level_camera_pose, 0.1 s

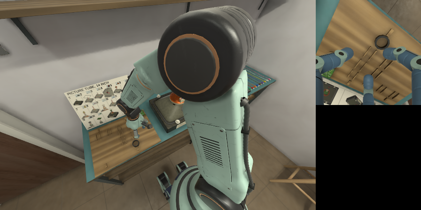R -118 582 284, 1 100 0, -83 1 -55, 54, tips 0 -35 147, 30 17 146, -30 17 146. Base. Camera 739, 0 77 63, 100 0 0
R471646321501600500417501445054t500500500i500500500m500500500 B500500500

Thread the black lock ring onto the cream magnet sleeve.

R465656316500600499414500449054
